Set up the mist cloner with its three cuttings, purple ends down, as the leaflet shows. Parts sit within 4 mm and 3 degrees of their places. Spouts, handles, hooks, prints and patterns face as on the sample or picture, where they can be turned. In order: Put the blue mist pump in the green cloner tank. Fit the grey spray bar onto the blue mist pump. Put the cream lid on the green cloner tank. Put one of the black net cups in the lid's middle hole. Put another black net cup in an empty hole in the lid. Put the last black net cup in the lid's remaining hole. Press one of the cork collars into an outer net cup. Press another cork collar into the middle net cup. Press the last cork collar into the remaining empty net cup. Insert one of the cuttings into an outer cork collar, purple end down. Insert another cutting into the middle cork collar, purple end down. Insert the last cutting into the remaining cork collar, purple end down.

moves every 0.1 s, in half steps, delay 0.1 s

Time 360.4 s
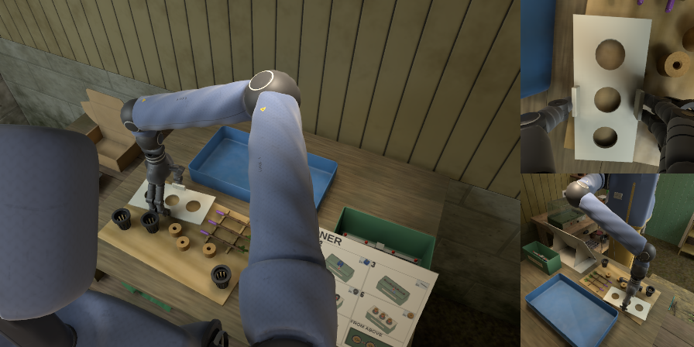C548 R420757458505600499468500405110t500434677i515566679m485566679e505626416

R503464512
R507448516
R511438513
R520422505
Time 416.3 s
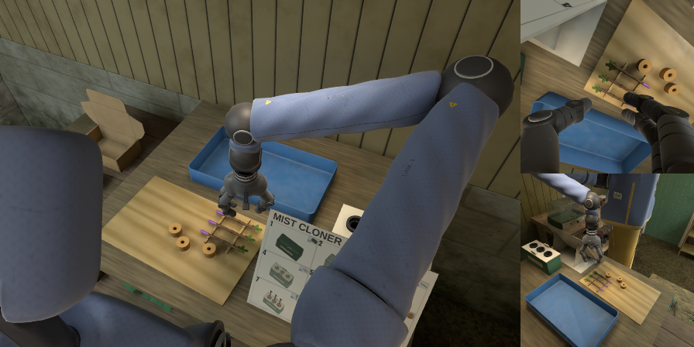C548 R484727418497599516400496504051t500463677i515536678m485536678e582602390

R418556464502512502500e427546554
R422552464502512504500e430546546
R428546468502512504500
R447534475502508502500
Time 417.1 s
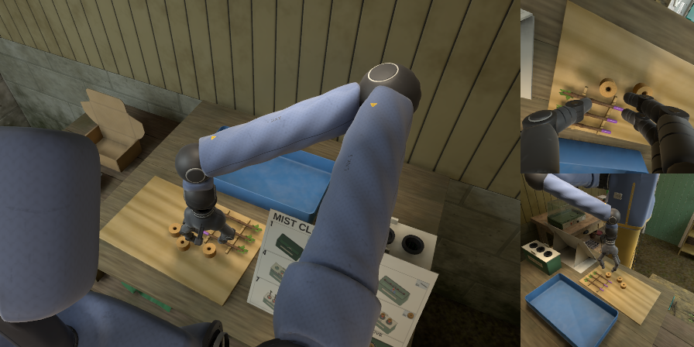C548 R460744409496598518402493517051t500463677i515536678m485536678e561615404

hold
R496498500
hold
hold
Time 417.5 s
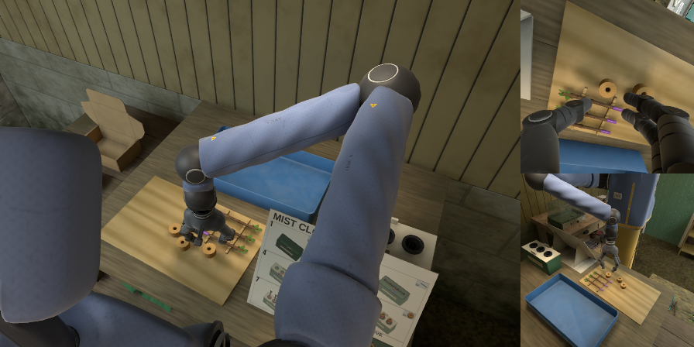C548 R460744409496598518402493516051t500463677i515536678m485536678e561615404

hold
R500498496
hold
hold
hold
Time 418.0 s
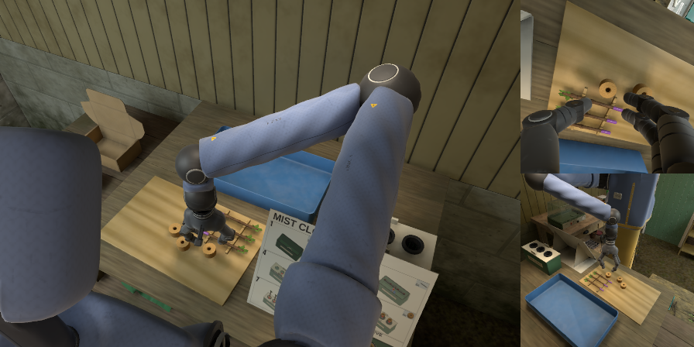C548 R460744408496598518402493516051t500463677i515536678m485536678e561615404

R496516498496500496500
R494534498490500493500
R494548498488500493500
R496552500488502493500e477534513
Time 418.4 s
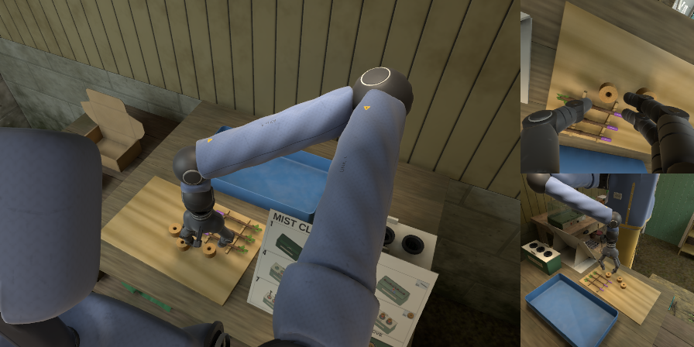C548 R460751408499599512401497517051t500463677i515536678m485536678e557620406

R496544498
R496530498498500498500
R500516496
R498502498
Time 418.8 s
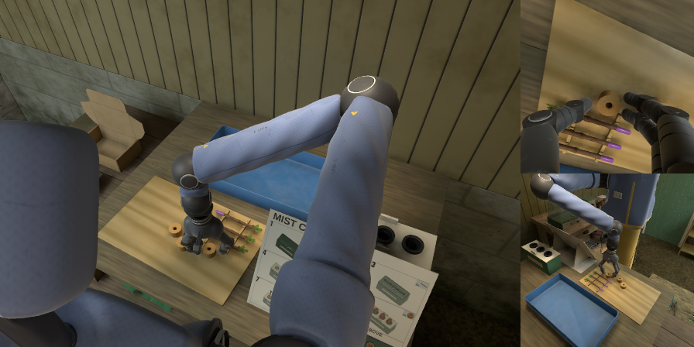C548 R459758408502600508402500517051t500463677i515536678m485536678e554624408

hold
Rt500504500i500496500m500496500
R498498500t500512500i500488500m500489500
Rt500512500m500489500
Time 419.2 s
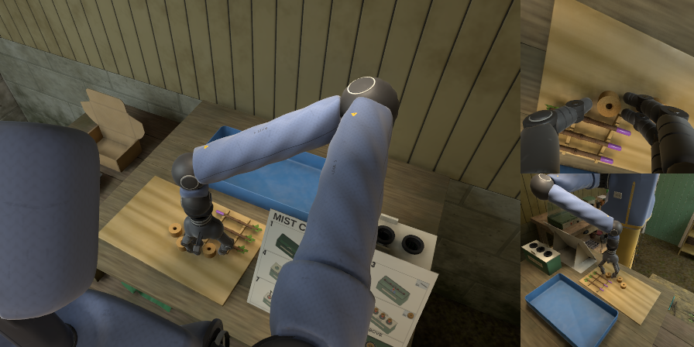C548 R459758408502600509401500517043t500467677i515533678m485533678e554625408

Rt500502500i500499500m500499500
Rt500505498i500496499m500497499
Rt500509497i500493498m500494498
Rt500512497i500491498m500491498
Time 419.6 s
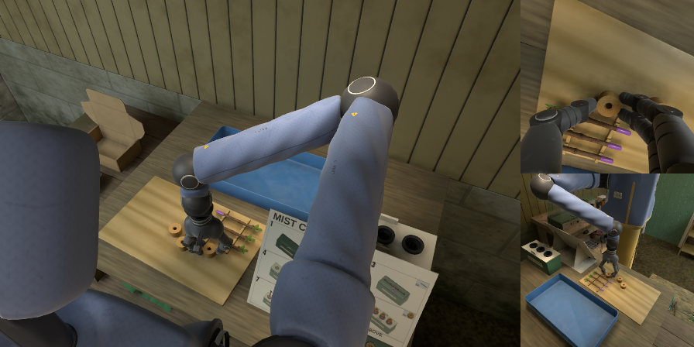C548 R459758408502600509401500517033t500473676i515528678m485528677e554625408

Rt500510497
Rt500510497i500491498m500491498
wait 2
R498480498
R500458498
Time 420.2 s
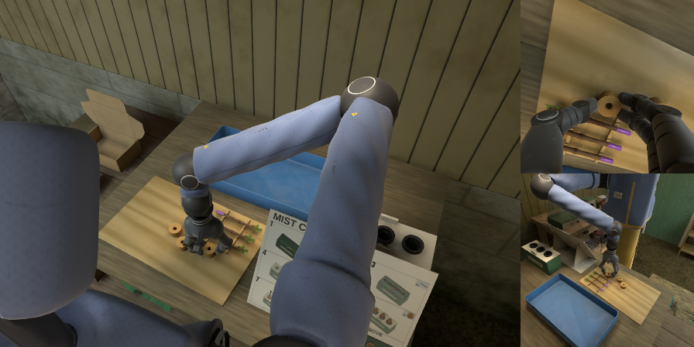C548 R459758408502600508401500517031t500473676i515527678m485527677e554624408

R508442506502500500500
R519434513504498500500
R537428526508496500500e549442473
R554428539512496499500e564440465
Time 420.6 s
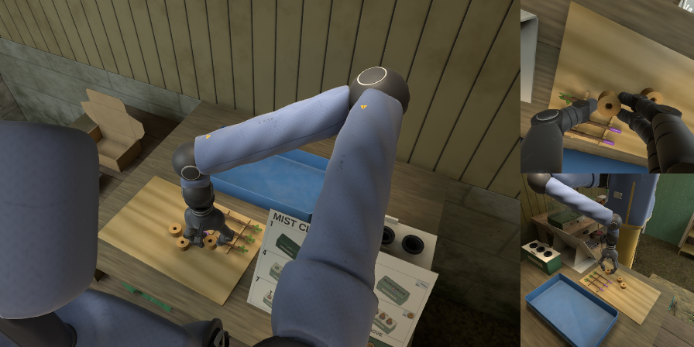C548 R462747410501599510401500517031t500473676i515527678m485527677e558617406

R562428545514494501500e574448456
R564428547514494501500e580452450
R564428547514494499500e575454448
R562428547516494499500e573460446
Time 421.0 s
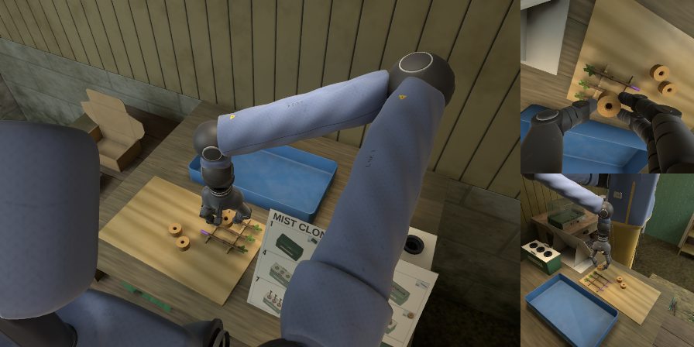C548 R477730421500598521401497512031t500473676i515527678m485527677e577601393

R564428547516494499500e573464442
R566430545514496497500
R570432544514496497500
R574436542514494497500
